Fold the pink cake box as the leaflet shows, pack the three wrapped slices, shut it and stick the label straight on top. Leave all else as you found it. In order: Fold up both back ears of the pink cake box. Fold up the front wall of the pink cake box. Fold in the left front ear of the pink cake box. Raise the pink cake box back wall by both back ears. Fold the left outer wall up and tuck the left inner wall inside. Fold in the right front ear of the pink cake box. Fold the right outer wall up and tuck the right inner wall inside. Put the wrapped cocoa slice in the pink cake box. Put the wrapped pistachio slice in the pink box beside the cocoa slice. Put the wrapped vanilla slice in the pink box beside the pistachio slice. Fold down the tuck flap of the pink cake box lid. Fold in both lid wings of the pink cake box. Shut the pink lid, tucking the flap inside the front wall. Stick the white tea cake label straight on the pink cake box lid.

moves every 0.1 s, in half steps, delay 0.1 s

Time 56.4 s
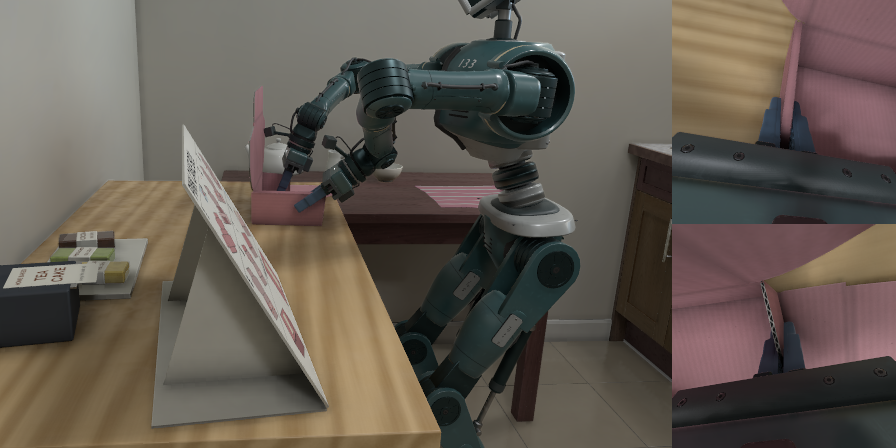C516 R468600648464593496489500599002e516527717 L483592590420560498498501600009e522521527

L481536495
L477546494
L474554495496500505500
L472560493
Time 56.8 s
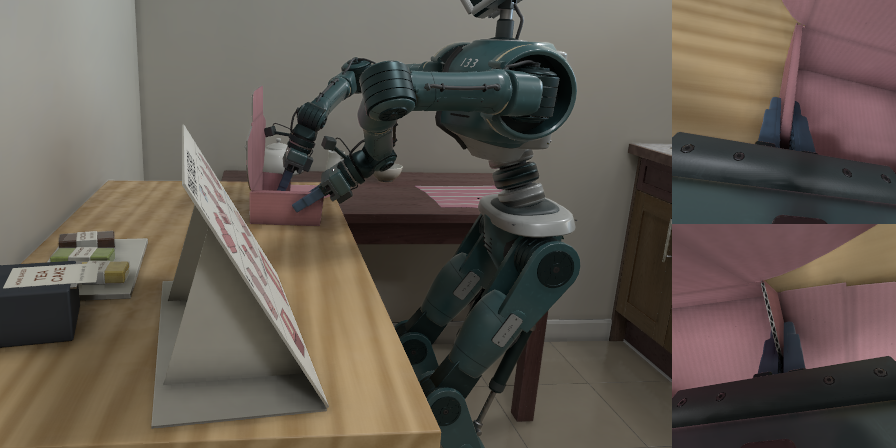C516 R468600649463593497490500600002e516527717 L482592590418558500500500600009e522522526

R493508499500500497500 L490508500500500497500
R491508498
hold
L502506501
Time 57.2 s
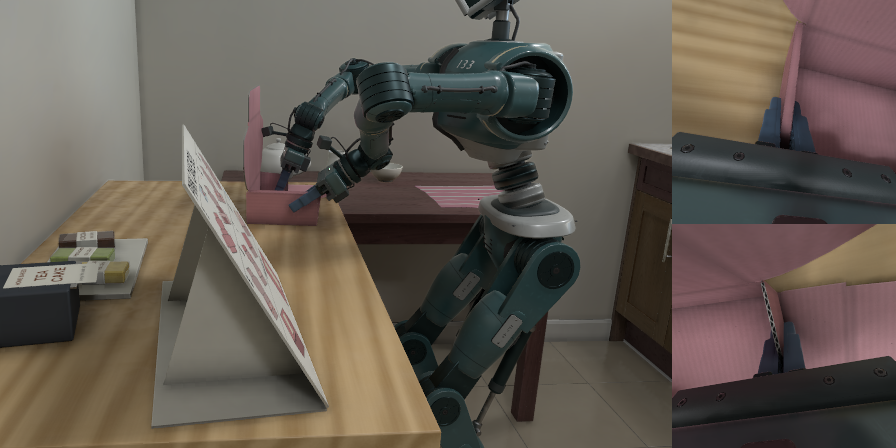C516 R466600649464593497491500600002e516527717 L480592590420559500500500600009e522522526

hold
L498506499500500503508
R503514500 L500502497498500503500
R503520500 L498500496496500502500e498492503
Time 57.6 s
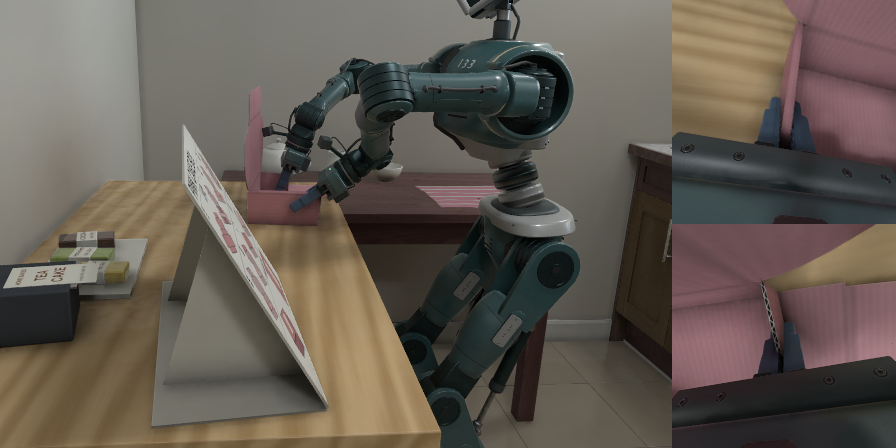C516 R467600649464593497491500600002e516527717 L481592590419559500500500600015e522522526

R502526501 L492500497e497488508
R503530502 L485502496e499494502
R503532502 L481508498
R503532502501498498500 L478510498
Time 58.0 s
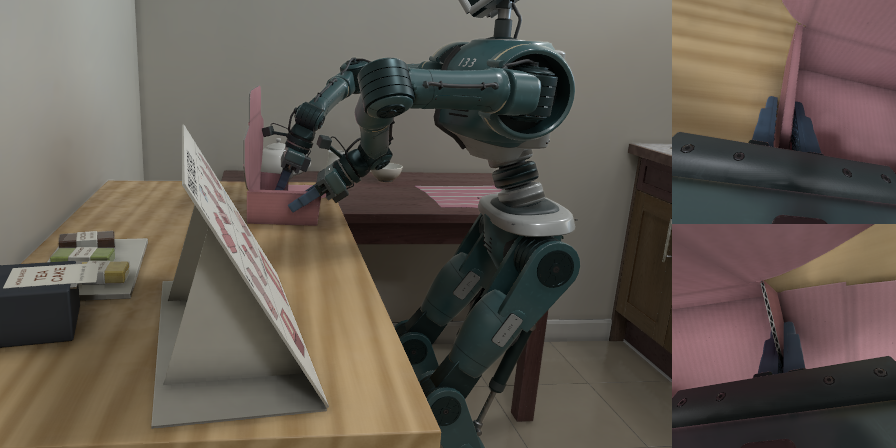C516 R466600649463593497491500600002e516527716 L480592590419559499500501600017e522521526

L480510500
L480508500
L483506499
L484504501
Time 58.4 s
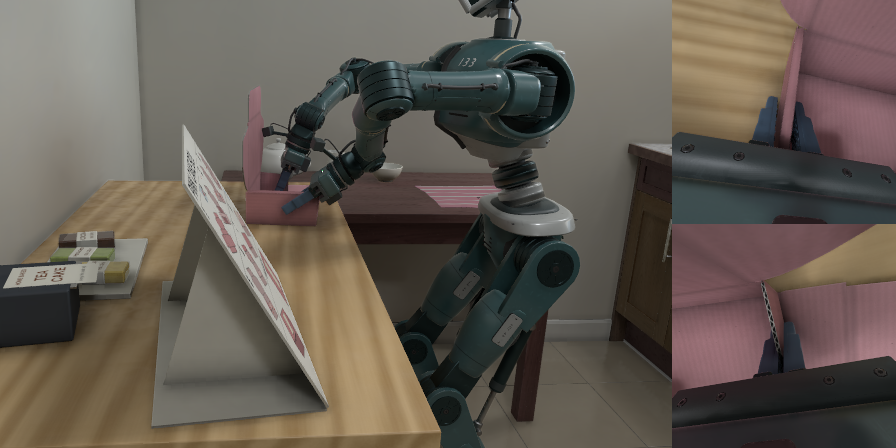C516 R466600649463593497492500600002e516527716 L476593590419559499500501600017e522522527

L488504499
hold
hold
L496500499499502502497
L497498500
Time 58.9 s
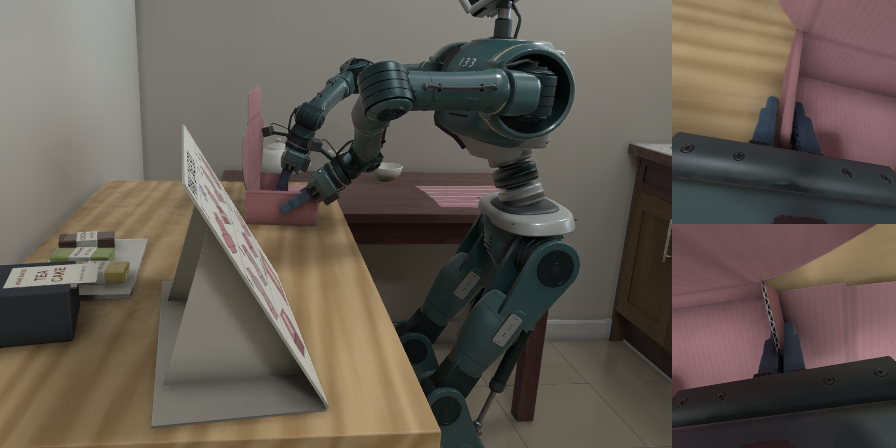C516 R466600649463593497492500600002e516527716 L475593590419559499500501600017e522522526

L497496500499502502497
L497498500499500502497
L496500499499500502497
L496502499
